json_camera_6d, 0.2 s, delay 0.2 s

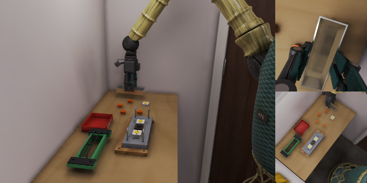R -38 -28 1309, -1 94 33, 25 -32 91, 49. Camera 1364, 1 -94 -34
{"arm": {"position": [-0.038, -0.028, 1.309], "rotation": [-0.969, -0.092, 0.231, 0.248, -0.318, 0.915], "gripper": 0.049}}

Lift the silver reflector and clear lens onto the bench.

{"arm": {"position": [-0.041, -0.010, 1.344], "rotation": [-0.988, -0.067, 0.136, 0.151, -0.334, 0.930], "gripper": 0.044}}
